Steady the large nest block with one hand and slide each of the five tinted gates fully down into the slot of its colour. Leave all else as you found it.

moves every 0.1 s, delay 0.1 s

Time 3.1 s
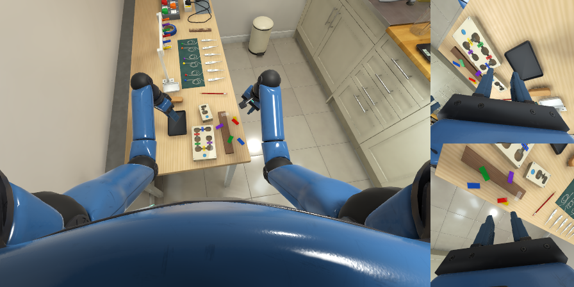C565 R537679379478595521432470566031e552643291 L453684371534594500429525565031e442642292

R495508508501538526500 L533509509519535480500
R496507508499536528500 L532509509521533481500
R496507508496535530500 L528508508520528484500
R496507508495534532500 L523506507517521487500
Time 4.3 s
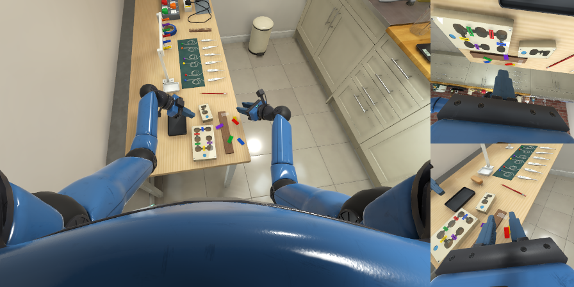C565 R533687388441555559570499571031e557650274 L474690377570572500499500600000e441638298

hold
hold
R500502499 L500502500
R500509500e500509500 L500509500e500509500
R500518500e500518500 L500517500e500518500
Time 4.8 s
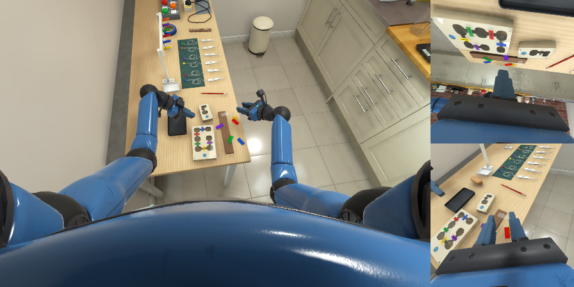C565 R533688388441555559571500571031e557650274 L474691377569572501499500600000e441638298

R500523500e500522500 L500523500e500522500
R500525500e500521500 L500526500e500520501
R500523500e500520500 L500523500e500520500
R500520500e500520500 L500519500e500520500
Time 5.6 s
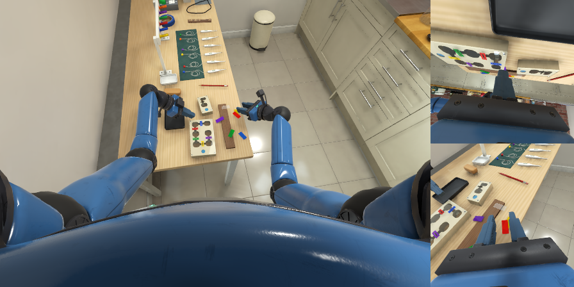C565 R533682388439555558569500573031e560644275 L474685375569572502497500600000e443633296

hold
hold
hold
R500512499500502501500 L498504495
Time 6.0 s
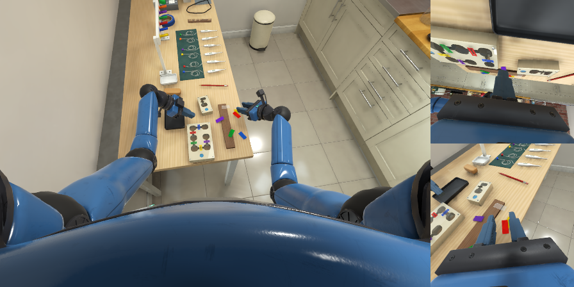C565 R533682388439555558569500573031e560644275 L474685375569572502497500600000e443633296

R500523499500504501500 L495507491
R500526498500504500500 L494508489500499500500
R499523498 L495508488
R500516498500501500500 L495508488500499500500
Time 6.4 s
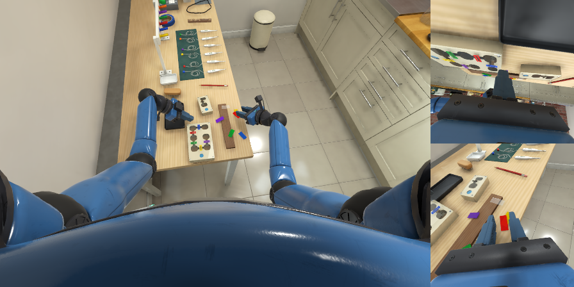C565 R532691387442555560572500569031e559644274 L472688372569572503496500600000e443635292

R500507500500501500500 L495508489500499500500
R500503500 L497508494
L500508498
L500506500
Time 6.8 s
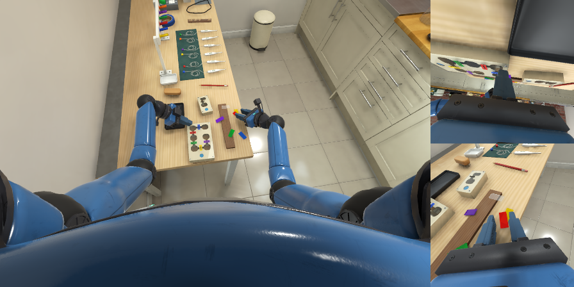C565 R532695387442554561573500569031e559644274 L471691368569572503495500600000e442637288

L500503500
hold
hold
R500507500
R500512500500499500500
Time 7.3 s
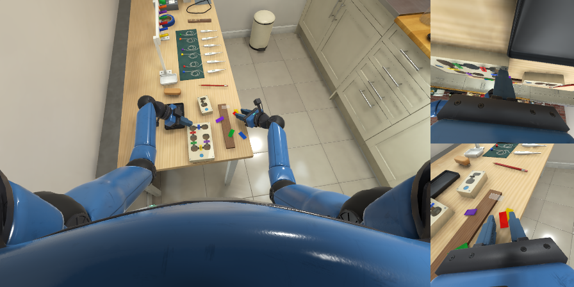C565 R532695388442555561573500569031e559644274 L471692368569572503495500600000e442637288

R500510500
R500506501
R500503500
hold
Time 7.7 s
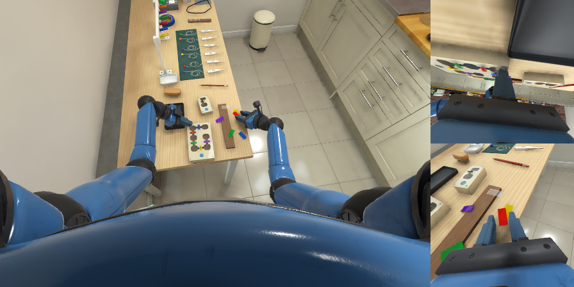C565 R532699387442554560572500569031e559644276 L471692368569572503495500600000e442637288

R500500500500500500497
hold
hold
hold
R500500500500500500497
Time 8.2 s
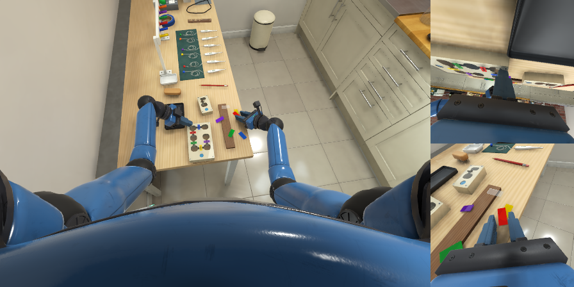C565 R532699388442554560572500569028e559644276 L471692368570572503495500600000e442637288

hold
R500500500500500500497
hold
R500500500500500500497
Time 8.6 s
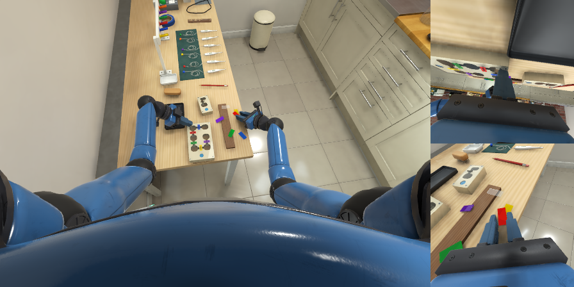C565 R532699388442554560572500569022e559644276 L471692368570572503495500600000e442637288

hold
R500500500500500500497
hold
hold
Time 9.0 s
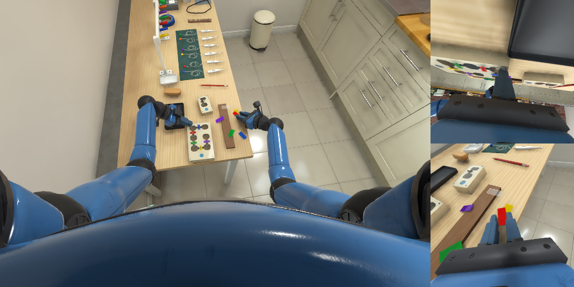C565 R532699387442554560572500569019e559644276 L471692368570572503495500600000e442637288

hold
R500494500500500500495
R499488500501500499500
R493485497505497494504
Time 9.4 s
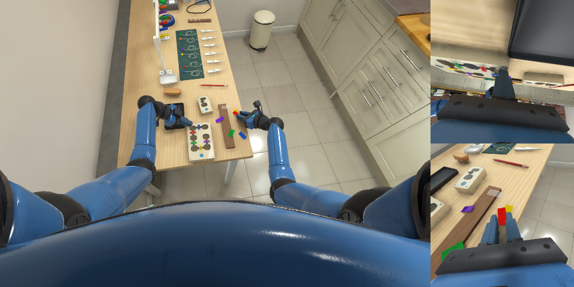C565 R532697387442554561572500569019e559644275 L471692368570572503495500600000e442637288

R486485493511493487500
R477487489519489478500
R469487486524485471500
R466488484524483467500
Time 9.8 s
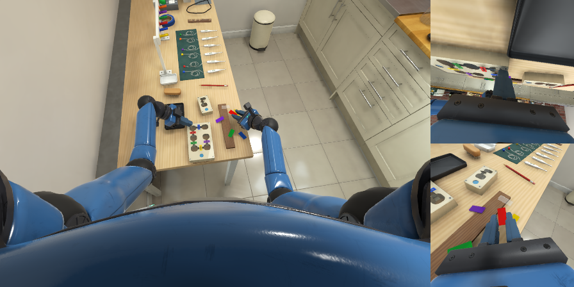C565 R525691384448555565558467574019e557646268 L471692368569572503495500600000e442637288

R465489483523482465500
R465490483521480465500
R466491483518479464500
R466491483515479463500
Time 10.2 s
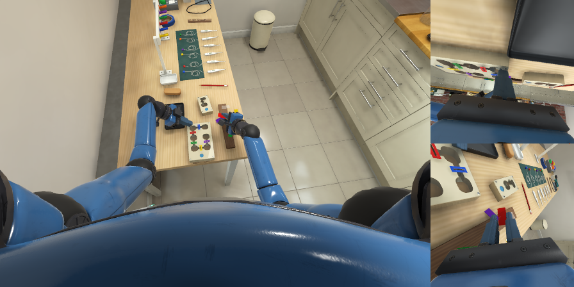C565 R509686376458556571505423564019e555648258 L471692368570572503495500600000e442637288

R466492482513478463500
R466492482510477463500
R467492483507477462500
R467492483504476462500
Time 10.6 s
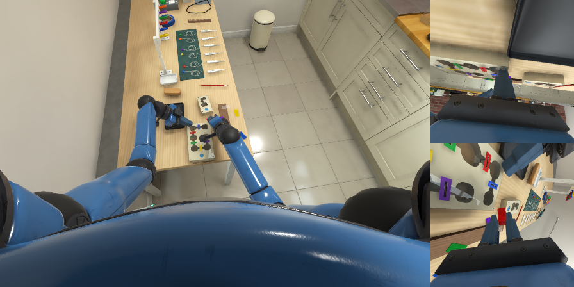C565 R494682368468564570442429539019e553648256 L471692368569572503495500600000e442637288

R467493482501475463500
R468495481498473463500
R470497482495474465500
R476502485494479472500
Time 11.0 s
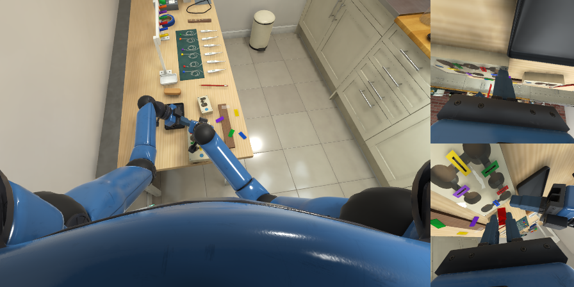C565 R480680359483577561403475505019e544646263 L471692368569572503495500600000e442637288

R484507489494485481500
R492509495496492490500
R498509499
R500506500
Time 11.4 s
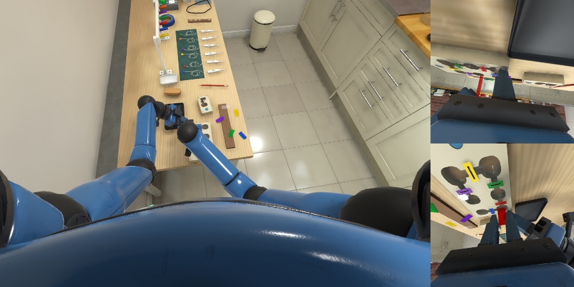C565 R474682355493584554401499487019e536643268 L471692368570572503495500600000e442637288

R500503500
hold
hold
hold
hold
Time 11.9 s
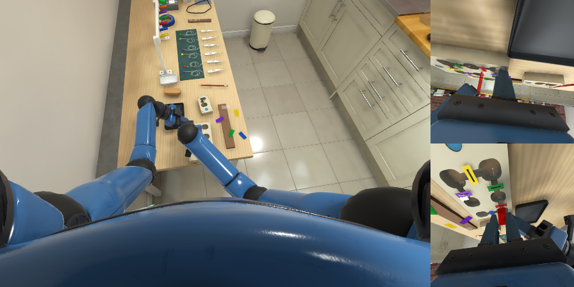C565 R474684355492584554401499488019e536643268 L471692368570572503495500600000e442637288

hold
R500503500
R500506501
R500506501
R499505500
R500503500
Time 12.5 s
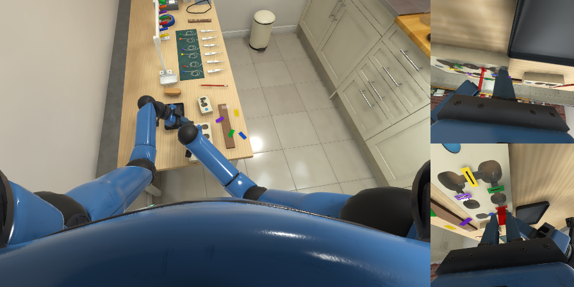C565 R474686355492584554401499488019e536643268 L471692368570572503495500600000e442637288

R500501500
hold
hold
R500504500
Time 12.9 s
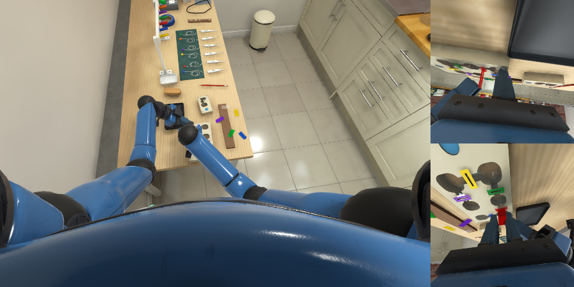C565 R474687355492584554401499488019e536643268 L471692368570572503495500600000e442637288

R500508500
R500510500
R500510500
R500508500
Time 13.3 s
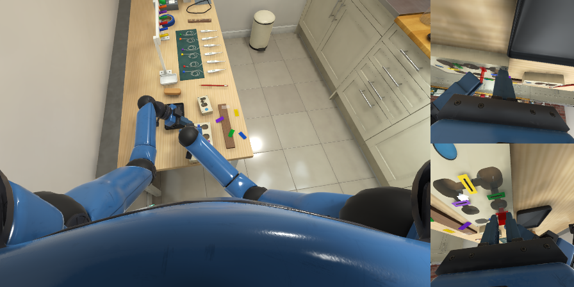C565 R474690355492584554401499488019e536643268 L471692368570572503495500600000e442637288

R500505500500499500510
R500502500500499500506
hold
hold
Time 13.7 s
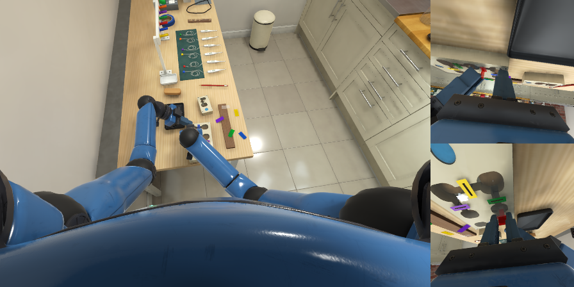C565 R474692355492584554401499487019e536644268 L471692368570572503495500600000e442637288

hold
hold
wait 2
R500494500
R501488500500501501506
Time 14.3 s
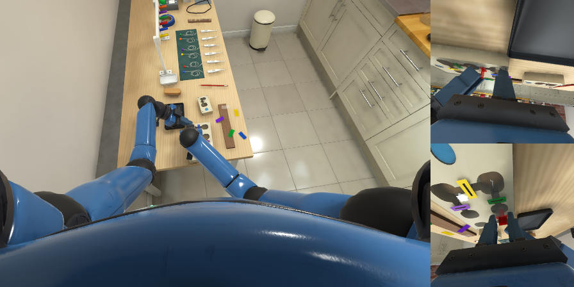C565 R474692355492584554401499487025e536644268 L471692368570572503495500600000e442637288

R507483500500506505500
R514481500500513511500
R524487501500522521500
R533494501499530529500
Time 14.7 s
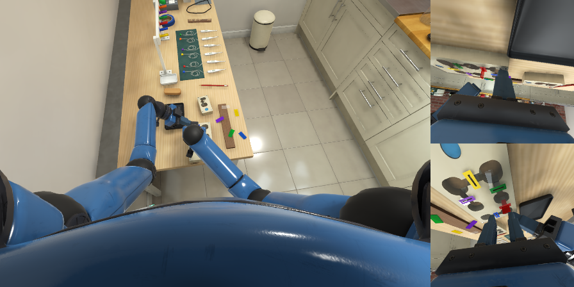C565 R478684355489583555401486501031e539645266 L471692368570572503495500600000e442637288

R538499500498533532500
R538501500497533533500
R537502501495532534500
R537501501494531535500
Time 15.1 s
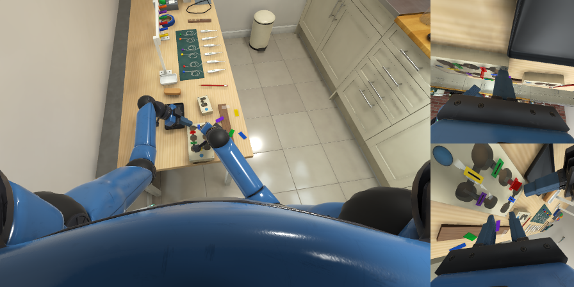C565 R495684356477577560432444547031e551648256 L470692368569572503495500600000e442637288

R537501500493530535500
R537502500492529535500
R537502500490528535500
R537502500489527535500
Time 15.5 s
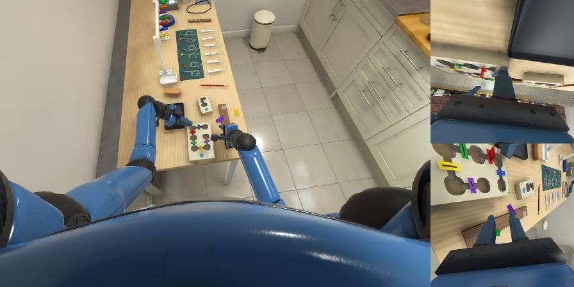C565 R512685356465569563497432573031e558648245 L471692368569572503495500600000e442637288

R537502500488526536500
R538502500486526536500
R538505501485525536500
R535509500485522535500
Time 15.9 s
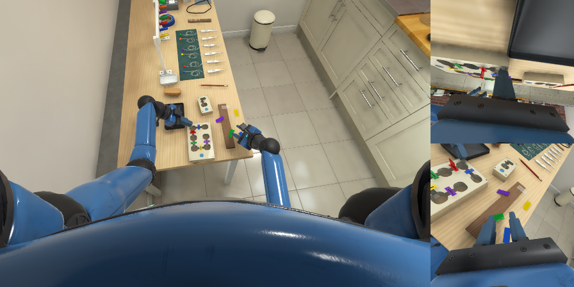C565 R529686356455561565558465573031e557648238 L471692368569572503495500600000e442637288

R526516500488516526500
R515520500493509515500
R506517501497504507500
R502511500
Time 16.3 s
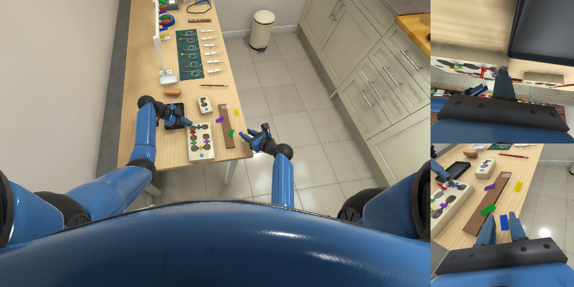C565 R539693356449554566579500561031e555648239 L471692368569572503495500600000e442637288

R500506500
hold
hold
hold
hold
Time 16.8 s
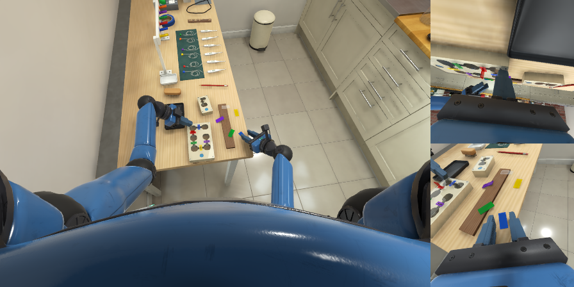C565 R539695356449554567579500561031e555648240 L471692368569572503495500600000e442637288

R500506499500499500500
R500512499500498500500
R500511500
R500507500
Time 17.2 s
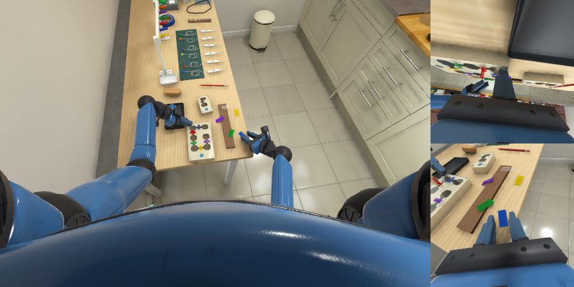C565 R539698356447554566578500563031e556648241 L471692368569572503495500600000e442637288

hold
hold
R500500500499500500497
hold
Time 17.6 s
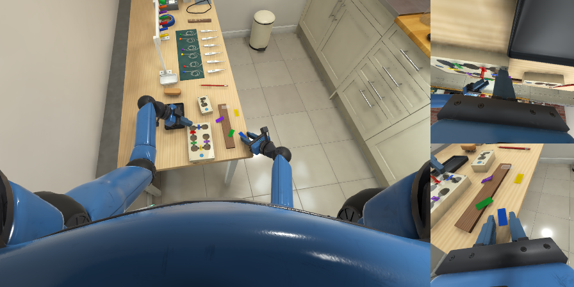C565 R539699356447554566578500562031e556648241 L471692368569572503495500600000e442637288

hold
R500500500500500500497
hold
R500500500500500500497
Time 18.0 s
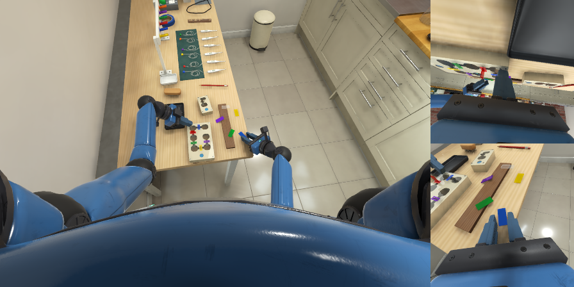C565 R539699356447555565578501563025e556648241 L471692368569572503495500600000e442637288

hold
R500500500500500500497
hold
R500500500500500500497
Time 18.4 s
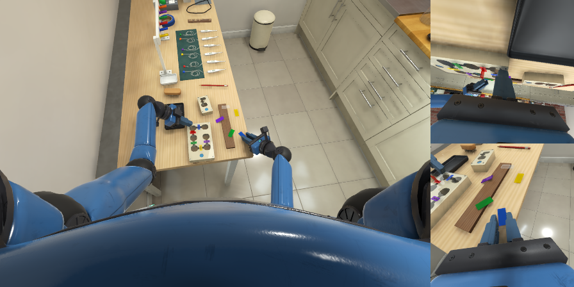C565 R539699356447554565578500563019e556648241 L471692368569572503495500600000e442637288

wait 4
R500495500500500500495
R499489500501499498500
R494486502505494493504
R489486503510487487500
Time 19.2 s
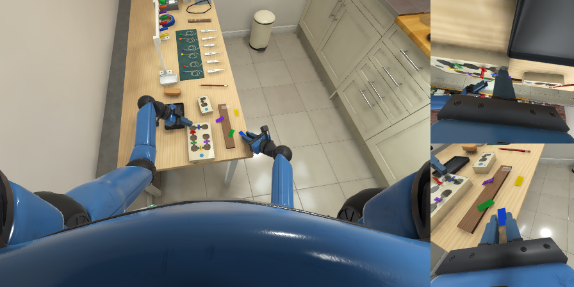C565 R538696356448555565577497564019e555648241 L471692368569572503495500600000e442637288

R483487505517480479500
R478489506522475473500
R476491506523473471500
R477492506523472470500
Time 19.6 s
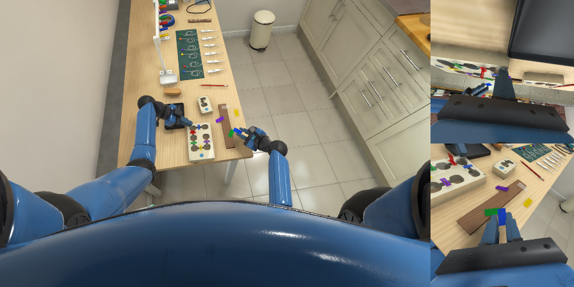C565 R530691358446555563545455577019e556648241 L471692368569572503495500600000e442637288

R477492507523471470500
R477493506522470471500
R477493506522470472500
R476493506522469473500
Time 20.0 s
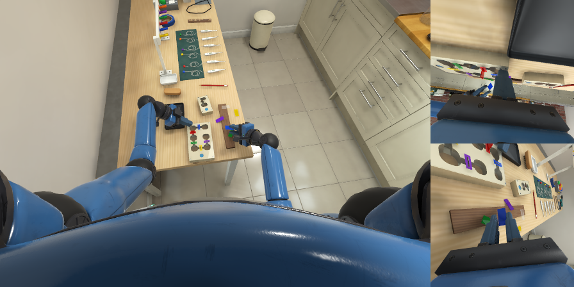C565 R520688361444558559483422561019e557648246 L471692368569572503495500600000e442637288

R476493505521468473500
R477494505520467473500
R477493505520465475500
R477494505519464476500
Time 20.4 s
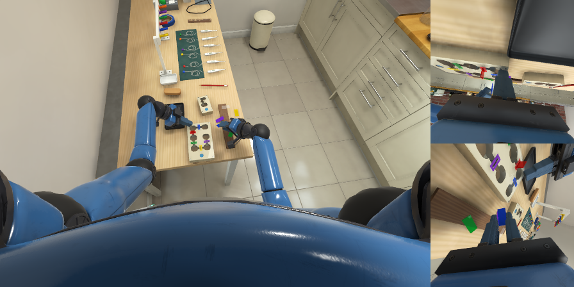C565 R509685363441564550432428512019e556648253 L471692368569572503495500600000e442637288

R478495504518463477500
R478494504517462478500
R478494503516461480500
R478494503515459483500
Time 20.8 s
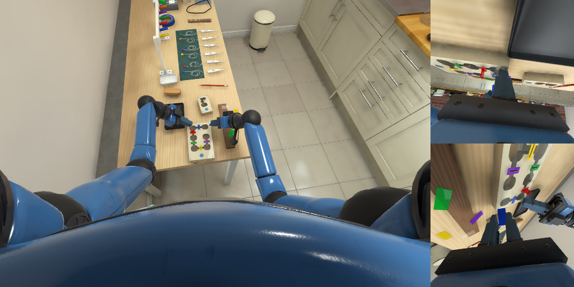C565 R499682365440572534423459451019e553647265 L471692368569572503495500600000e442637288

R478495503513457485500
R479495502512456487500
R479496502512456490500
R480498502510457493500
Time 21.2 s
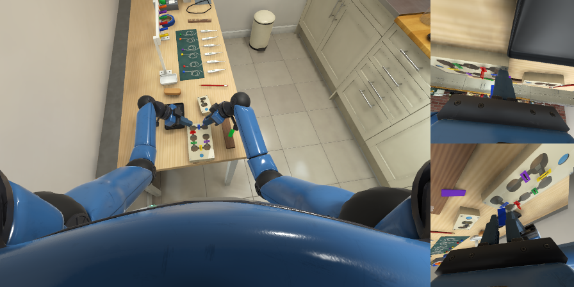C565 R489680365441580510466487407019e547641281 L471692368569572503495500600000e442637288

R485502501508465495500
R490506501505476498500
R496508500502488499500
R499508500
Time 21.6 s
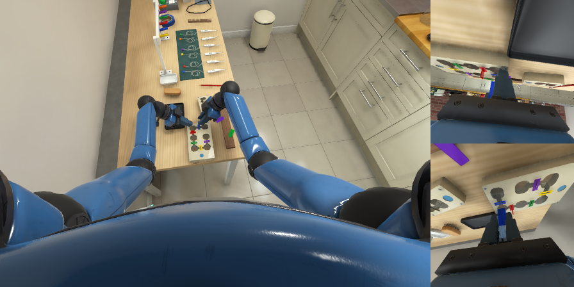C565 R483682366446583492512498401019e541634294 L471692368570572503495500600000e442637288

R500506500
hold
hold
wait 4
R500504500
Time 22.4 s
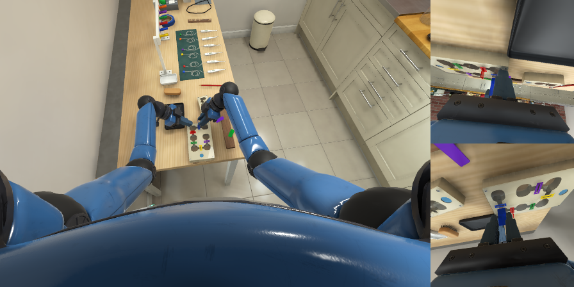C565 R483684366446584491513498401019e541633295 L471692368569572503495500600000e442637288

R500507501
R500506501
R500505501
R500503500
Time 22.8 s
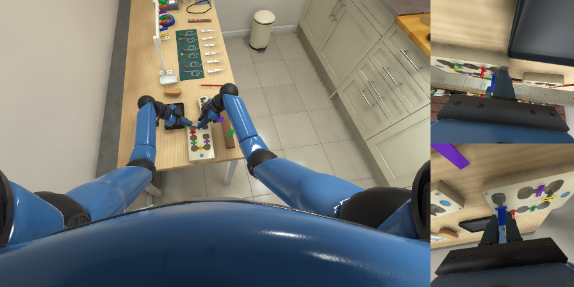C565 R483686366446584491513498401019e541633296 L471692368569572503495500600000e442637288

hold
hold
R500504500
R500509500
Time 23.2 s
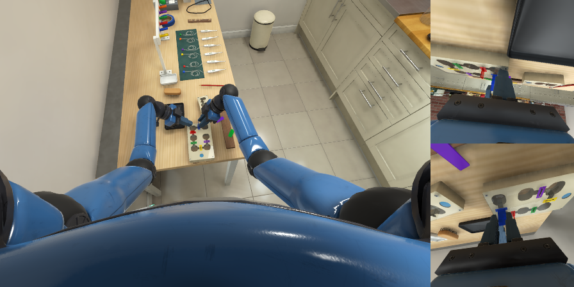C565 R483687366446584492513498401019e541633295 L471692368569572503495500600000e442637288

R500510500
R500509500
R500507500
R500505500501500500510
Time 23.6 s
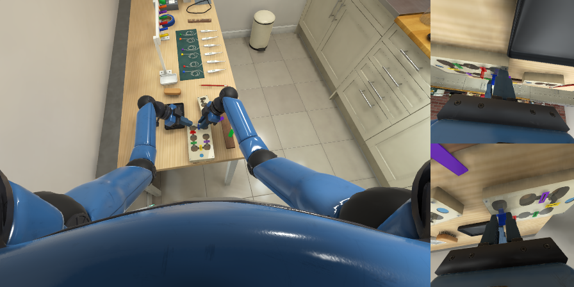C565 R483691366446584491513498401019e541633296 L471692368569572503495500600000e442637288

R500503500500500500506
hold
hold
hold
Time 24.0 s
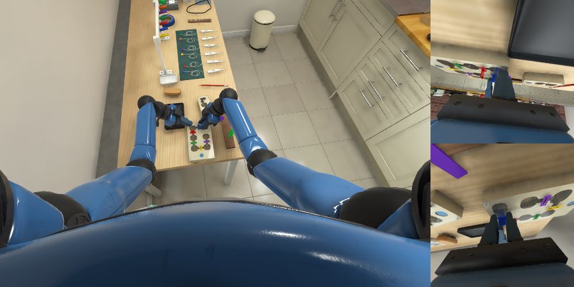C565 R483692366446584491513498401027e541633296 L471692368569572503495500600000e442637288

hold
hold
hold
R500494500
R502488501502499500506
